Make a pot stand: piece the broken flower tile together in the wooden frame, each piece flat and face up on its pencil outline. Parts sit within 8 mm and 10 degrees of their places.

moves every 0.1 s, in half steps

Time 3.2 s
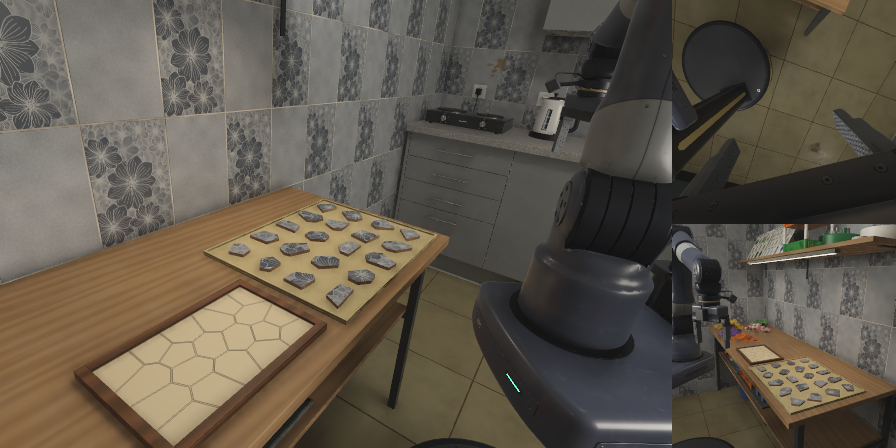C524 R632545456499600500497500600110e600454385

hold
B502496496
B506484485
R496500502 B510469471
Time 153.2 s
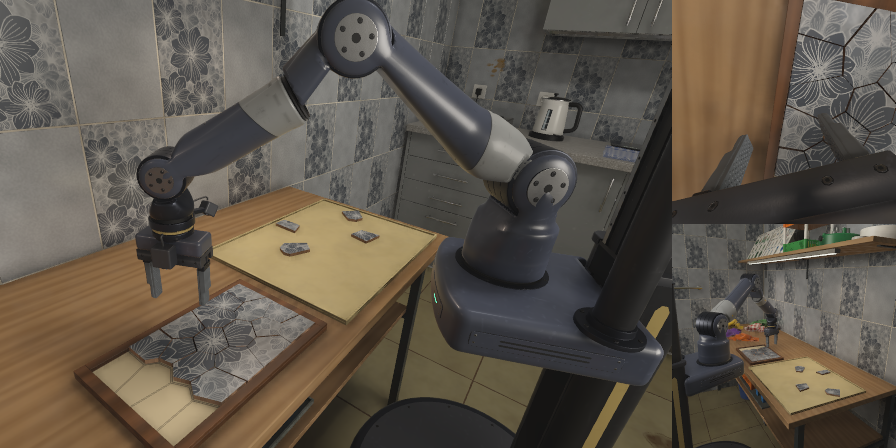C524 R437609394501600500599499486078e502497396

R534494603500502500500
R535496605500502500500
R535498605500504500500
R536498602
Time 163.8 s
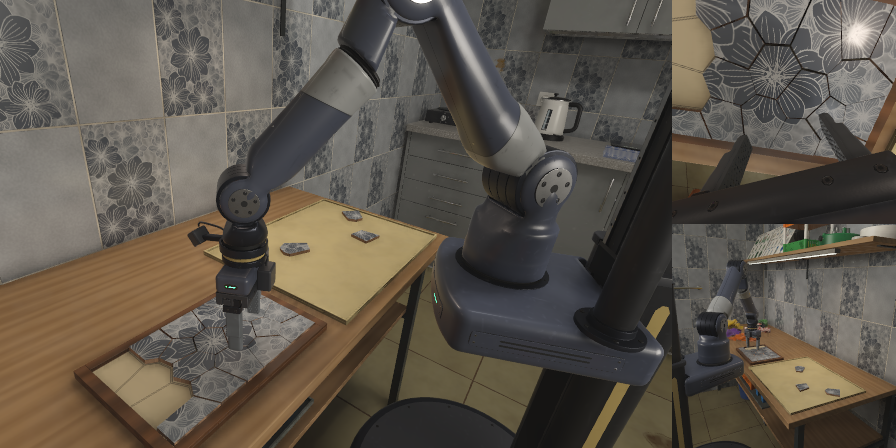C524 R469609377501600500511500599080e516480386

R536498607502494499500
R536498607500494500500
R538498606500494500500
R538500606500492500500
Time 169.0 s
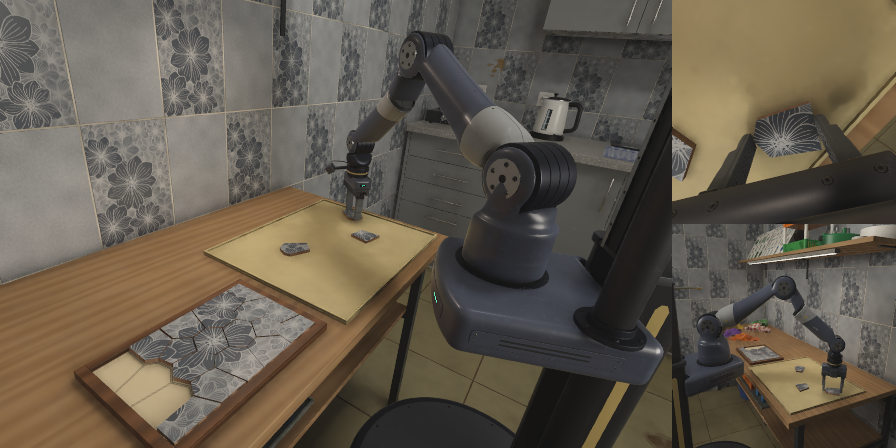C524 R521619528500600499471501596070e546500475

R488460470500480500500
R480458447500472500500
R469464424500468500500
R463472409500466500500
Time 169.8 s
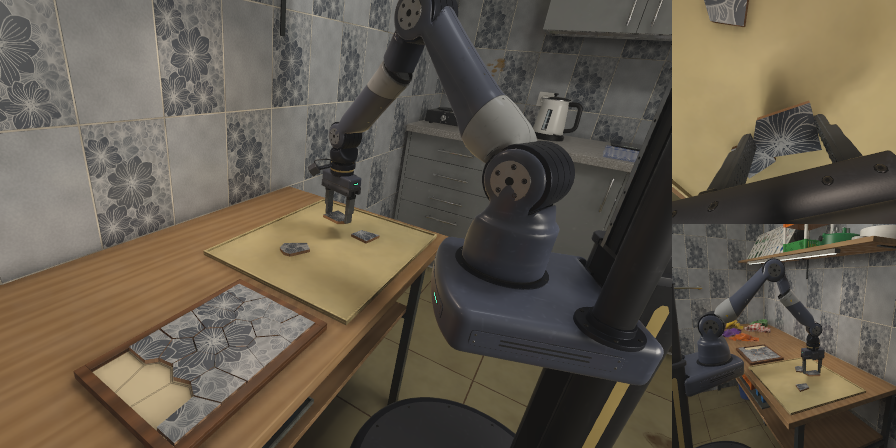C524 R506609494501600500432500573070e538482457

R458498398498466501500
R460498398500466500500
R460498399500468500500
R461498401498468501500
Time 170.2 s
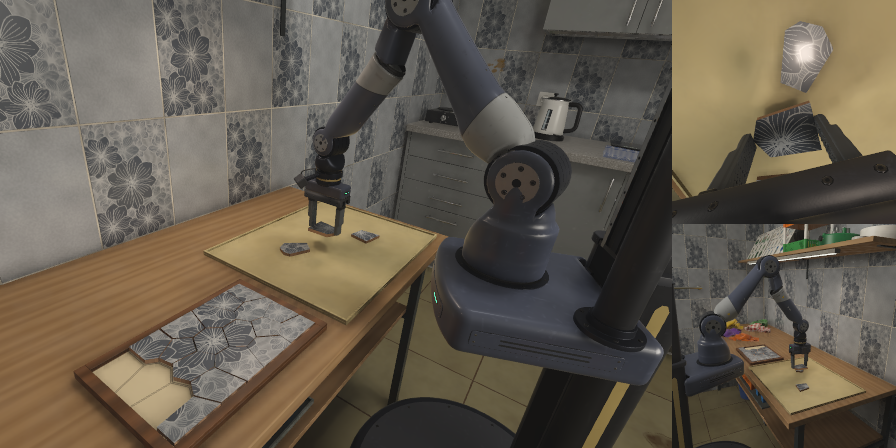C524 R497609472501600500416501554070e532478445

R459500400498466501500
R459500402498468501500
R460498399500468500500
R461498401500468500500
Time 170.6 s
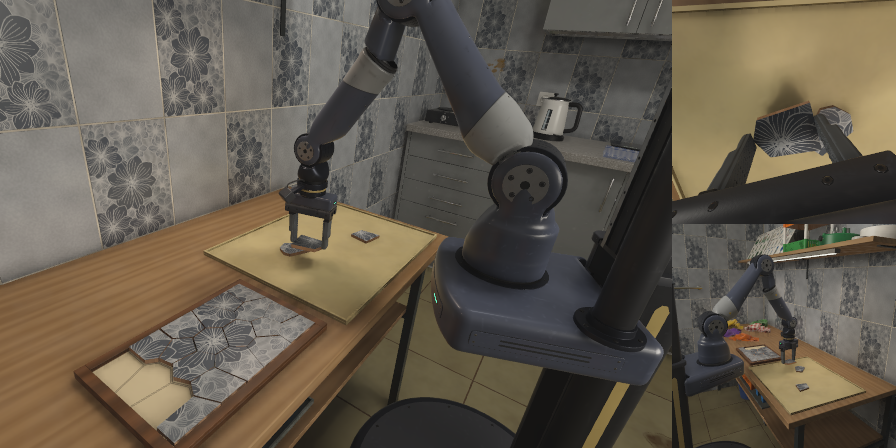C524 R489609450501600500405501531070e526476433

R459498400498468501500
R461500401498468501500
R461498401498468501500
R461498401500468500500
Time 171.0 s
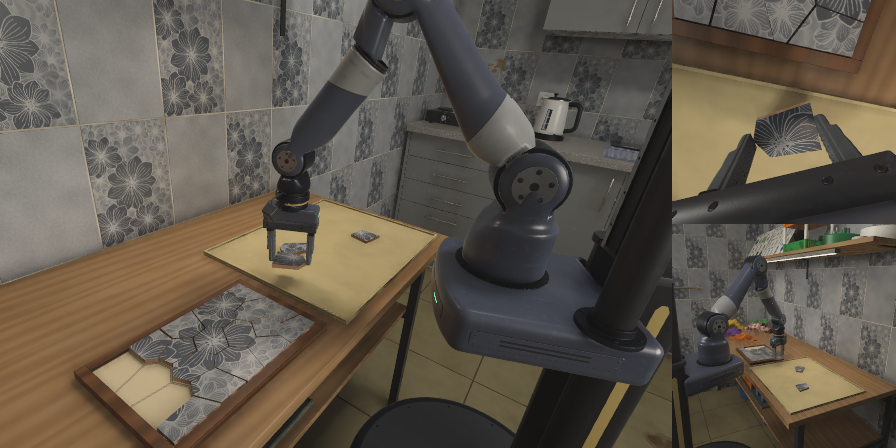C524 R480609429501600500400501507070e520476420

R459498402500466500500
R459500402498466501500
R461498401498468501500
R460498399498468501500
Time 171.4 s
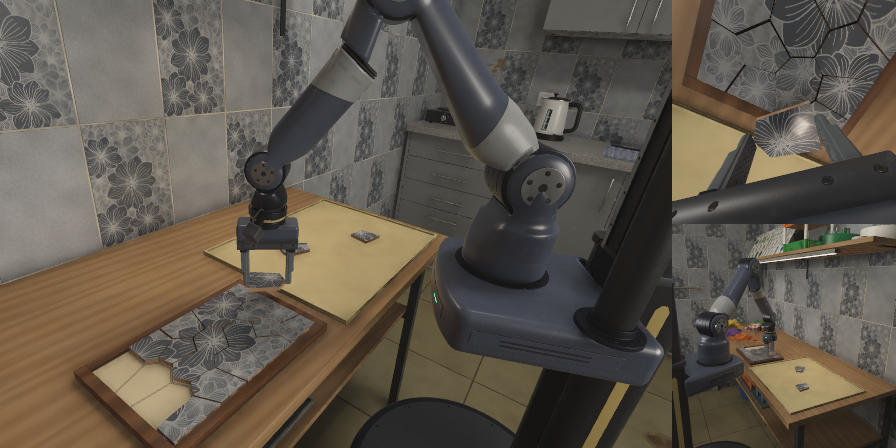C524 R472609410501600500401501485070e516478407

R460498399498468501500
R459498402500468500500
R462498403500468500500
R462498403498468501500
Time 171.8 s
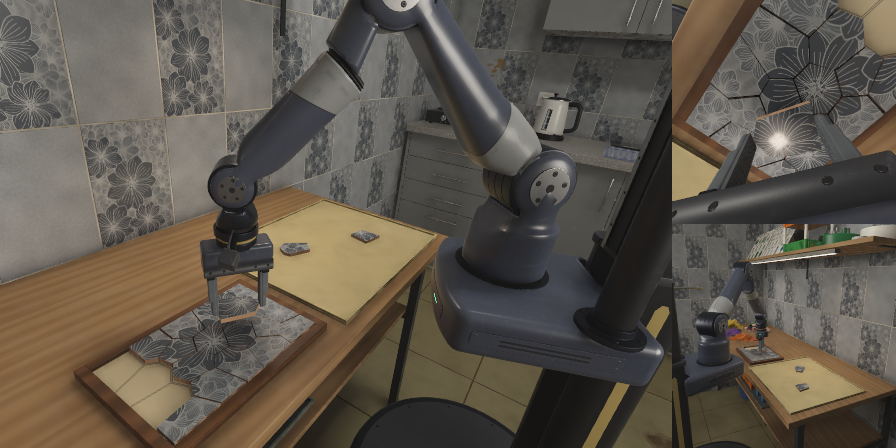C524 R462609385501600501409501459070e513482394

R462498403498468501500
R459500400498466501500
R462502403500468500500
R463504405500468500500
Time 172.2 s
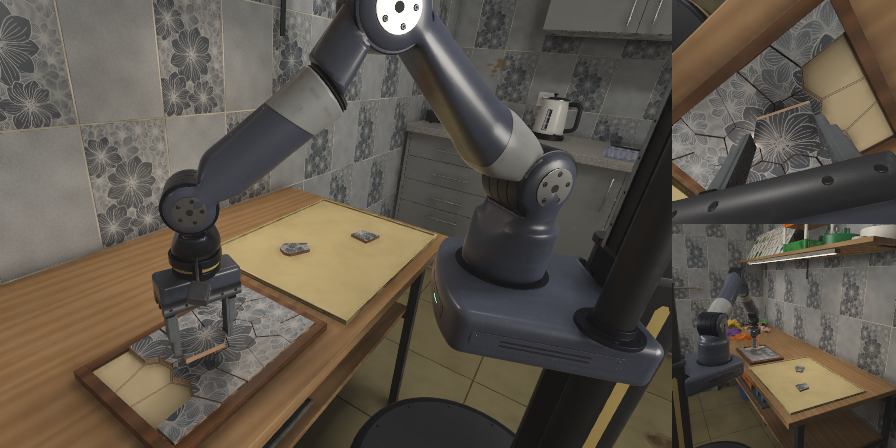C524 R453610364501600501422502437070e509489382

R464510411498468501500
R469516422498468501500
R480520447498468501500
R488520468498470501500
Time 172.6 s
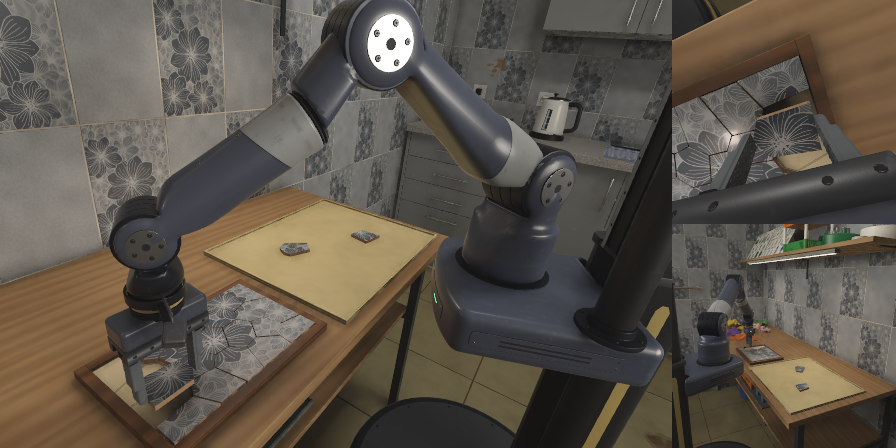C524 R447613349501600501438501422070e506499373

R496512486500484500500
hold
hold
R501498502499500503500
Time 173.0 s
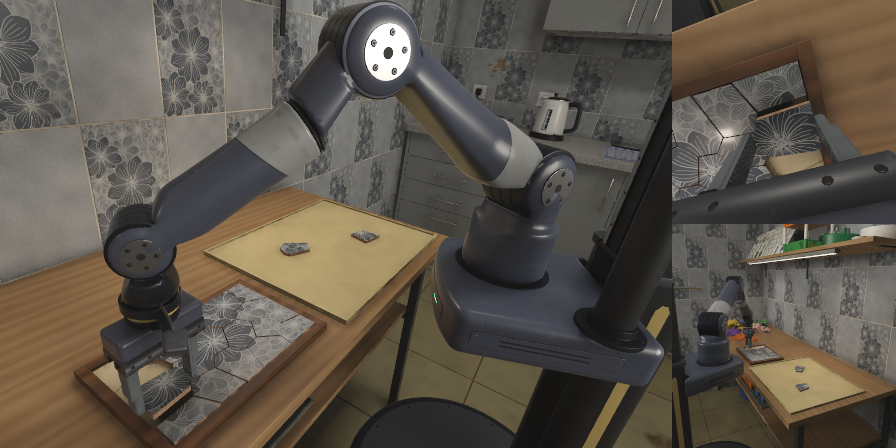C524 R446615348501600501443501418070e505501372

R501498502
R501498502500500500500
hold
hold
